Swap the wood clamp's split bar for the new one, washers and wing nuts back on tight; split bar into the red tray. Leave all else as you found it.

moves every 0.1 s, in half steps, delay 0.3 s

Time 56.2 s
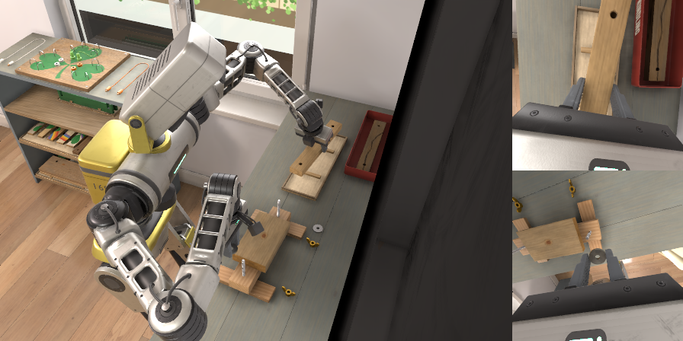C545 R484737419504600501457503410029e465693349 L551759540524591534581500441045e495697577

L473476433500564500500
L473488433500564500500
L473496433500566500500
L471500433500566500500
L469500434500564500500
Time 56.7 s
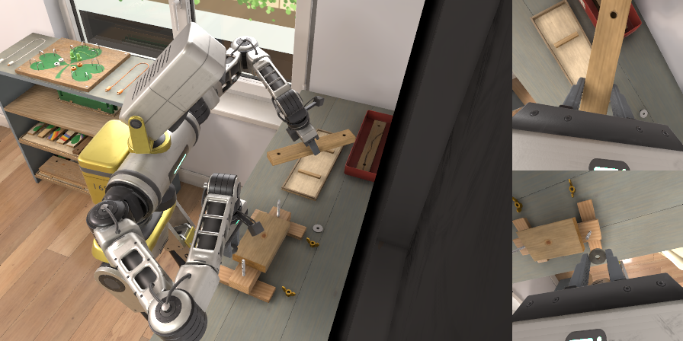C545 R484737419504600501457503410029e465693349 L544746522540591514532501405045e492694579

L469500434500564500500
L469500434500566500500
L468500432498566501500
L466500433498566501500e517488486
L465500435500564500500e522482482
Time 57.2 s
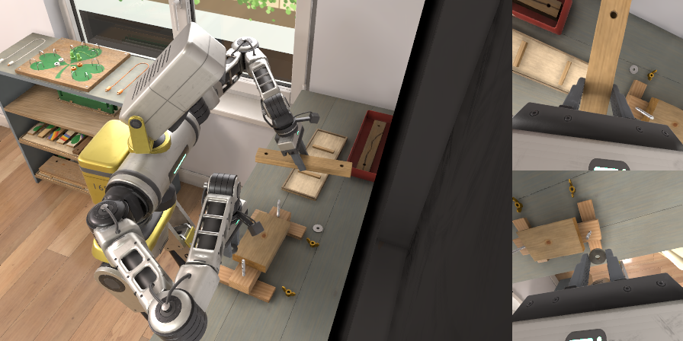C545 R484737419504600501457503410029e465693349 L536746503541591488470501405045e492695579

L466500436500564500500
L466500436500566500500
L464498437500566500500
L462498438499564498500
L462500438499564498500e539484458
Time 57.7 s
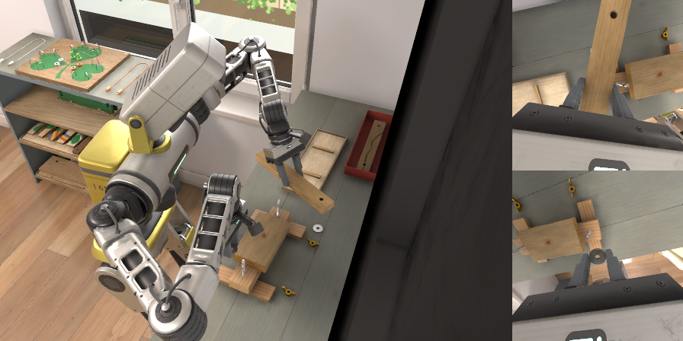C545 R484737419504600501457503410029e465694349 L526747485525591466419501442045e498692574

L461500440500566500500e542482452
L461500440500566500500e545490445
L462500441500564500500e544494441
L464500445498558501500e540496438
L467500445498548501500
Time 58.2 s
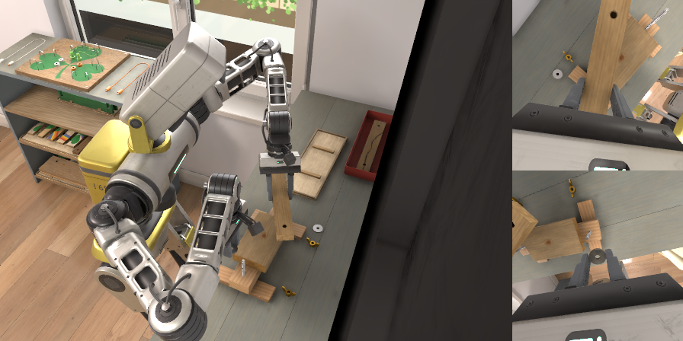C545 R484737419504600501457503410029e465693349 L516747467500591458400501501045e509688563

L468504447499530498500
L471506447499514498500
L477506460
L487502475
L495500489
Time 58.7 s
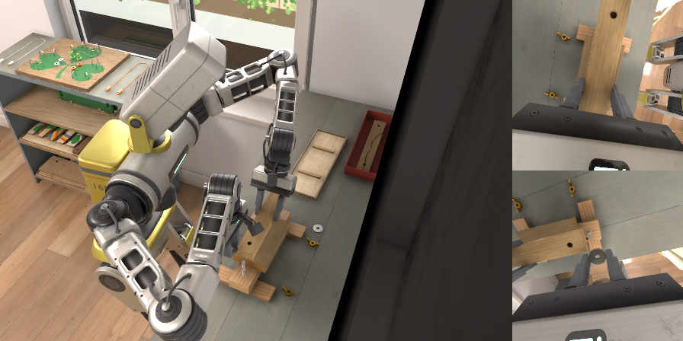C545 R484737419504600501457503410029e465693349 L506748452483591462410501543045e520687545

hold
hold
L499502503
L498506501
L500508500501500502500
L500510500
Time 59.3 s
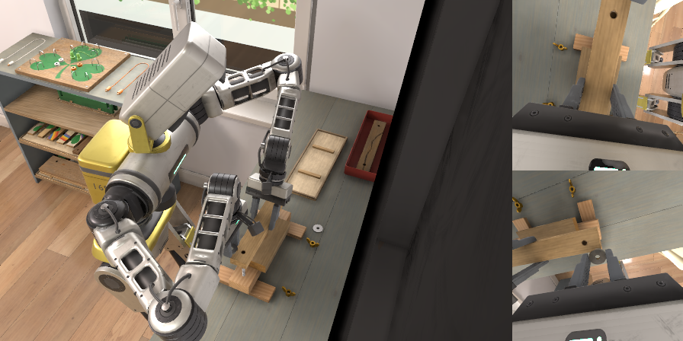C545 R484737419504600501457503410029e465693349 L503749447482591461410501544045e523686538

L498510501
L498510501
L500510500
L500510500
L501506502
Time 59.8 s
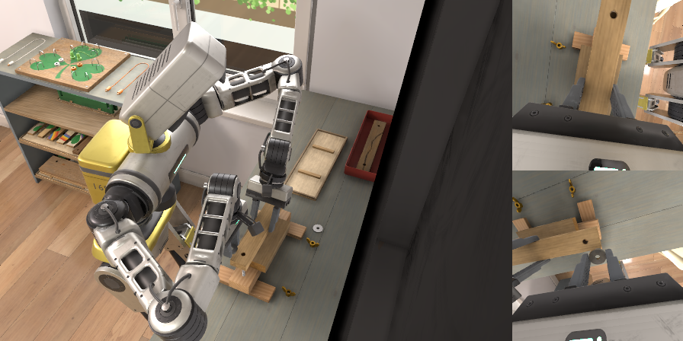C545 R484737419504600501457503410029e465693349 L503751447482591462410500544045e523688538

hold
hold
hold
L500508500
L500518500e501502494
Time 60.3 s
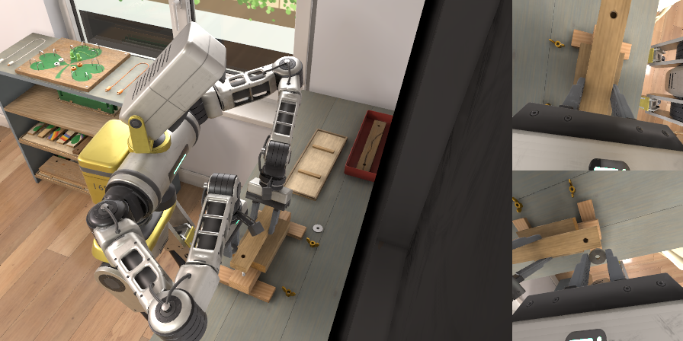C545 R484737419504600501457503410029e465693349 L503753447482591462410500544045e523689538

L500524500
L500526500
L500526500
L500520500
L500512500
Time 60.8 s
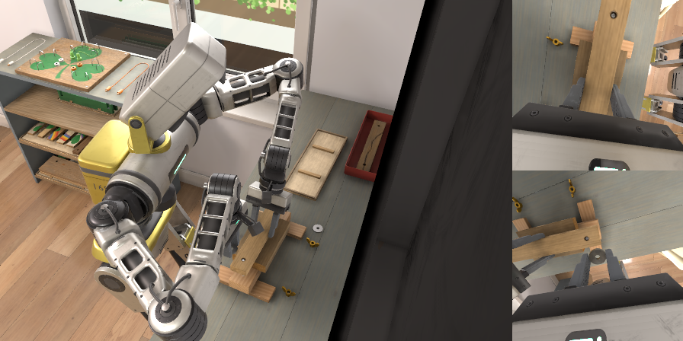C545 R484737419504600501457503410029e465693349 L503758447482591462410500544045e524690537

hold
hold
L500500500500500500519
hold
hold
hold
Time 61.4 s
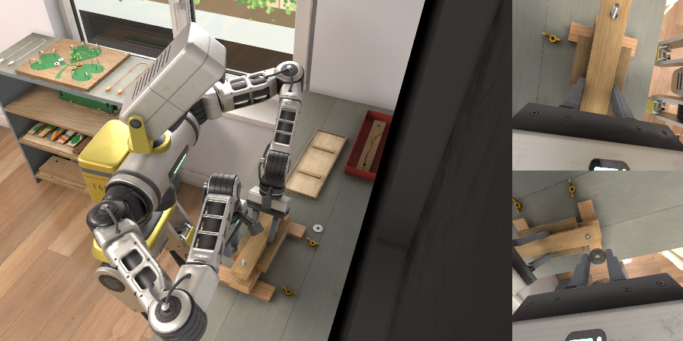C545 R484737419504600501457503410029e465693349 L503761447482591462410500544045e524692536

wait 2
L500490500
L500476500
L501456502
L505442504502494499500
L524444510508474497500
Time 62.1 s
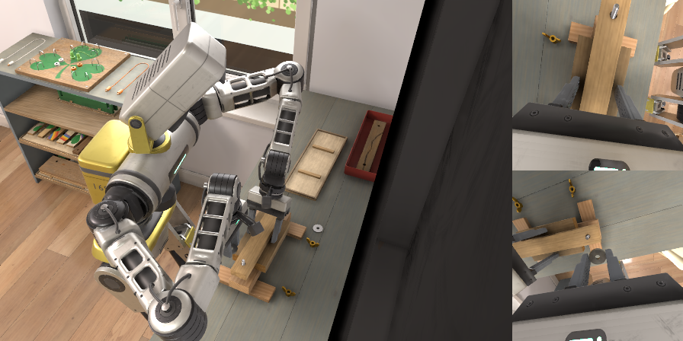C545 R484737419504600501457503410029e465693349 L503761447482591462410500544064e524692537

L542460519512452496496e485452510
L550480524515442497500
L553498527516440499500
L553504527517440500500
L553506527518440502496
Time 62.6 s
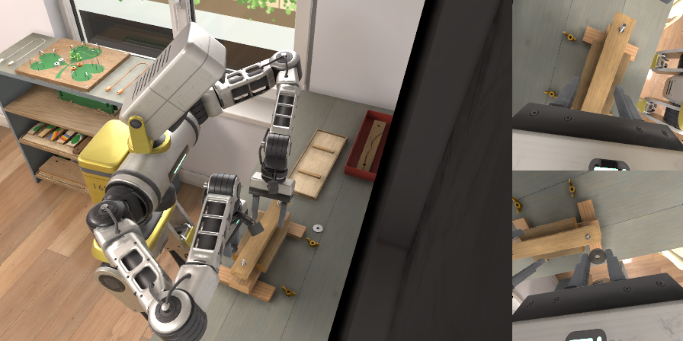C545 R484737419504600501457503410029e465693349 L509748449491593464403500525060e521683540

L551506528517440503500
L549506529516440506500e496482488
L548504528515440507500
L545504527514440510496
L546508529512440511500
